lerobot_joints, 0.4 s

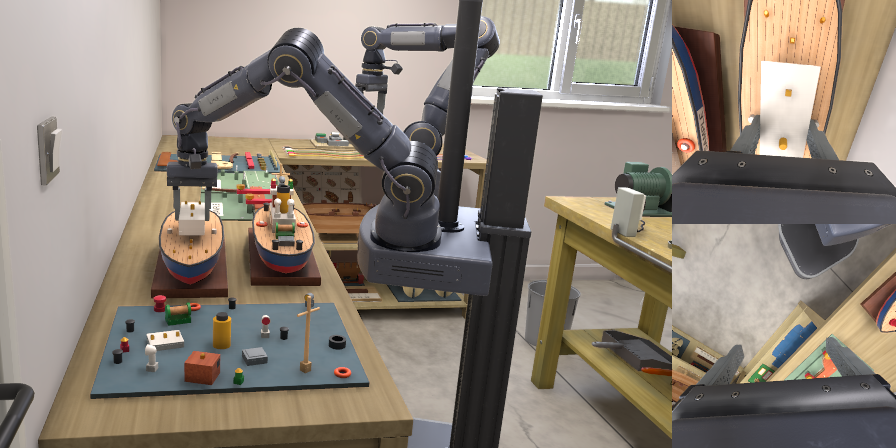R joints -9 -23 -28 108 -30 86 8, 228 -421 325, 0 1 -100, 43 90 1, 110. L joints -1 45 7 80 -29 61 -48, 555 180 133, 0 0 -100, 94 35 0, 55. Torso joints 552. Base. Camera 4 1571 563, 14 -95 -28, -98 -17 6
{"right_j1.pos": -9.1, "right_j2.pos": -23.3, "right_j3.pos": -28.2, "right_j4.pos": 108.1, "right_j5.pos": -29.5, "right_j6.pos": 86.4, "right_j7.pos": 7.8, "right_grip.pos": 100, "left_j1.pos": -0.7, "left_j2.pos": 45.1, "left_j3.pos": 7.5, "left_j4.pos": 79.7, "left_j5.pos": -29.3, "left_j6.pos": 61.1, "left_j7.pos": -47.8, "left_grip.pos": 50, "t1.pos": 552.3, "forward.pos": 0.0, "left.pos": 0.0, "turn_left.pos": 0.0}

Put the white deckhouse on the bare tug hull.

{"right_j1.pos": -9.1, "right_j2.pos": -23.2, "right_j3.pos": -28.3, "right_j4.pos": 108.1, "right_j5.pos": -29.5, "right_j6.pos": 86.4, "right_j7.pos": 7.8, "right_grip.pos": 100, "left_j1.pos": -0.4, "left_j2.pos": 45.3, "left_j3.pos": 7.4, "left_j4.pos": 80.0, "left_j5.pos": -29.5, "left_j6.pos": 60.5, "left_j7.pos": -47.9, "left_grip.pos": 41, "t1.pos": 552.3, "forward.pos": -0.1, "left.pos": -0.1, "turn_left.pos": 0.0}
